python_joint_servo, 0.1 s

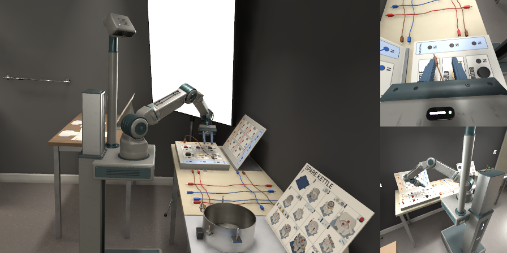R joints -35 61 23 68 -47 101 -25, 501 304 135, 0 -76 -65, -100 -1 1, 36. Torso joints 561. Base. Camera 170 -1601 683, 11 97 -23, 99 -9 7
arm.servo_j([-0.605, 1.060, 0.410, 1.187, -0.817, 1.762, -0.434])
arm.gripper.move(0.036)
torso.move(0.561)
base.move(0.000, 0.000, 0.000)

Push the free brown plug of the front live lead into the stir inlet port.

arm.servo_j([-0.598, 1.051, 0.371, 1.321, -0.971, 1.650, -0.513])
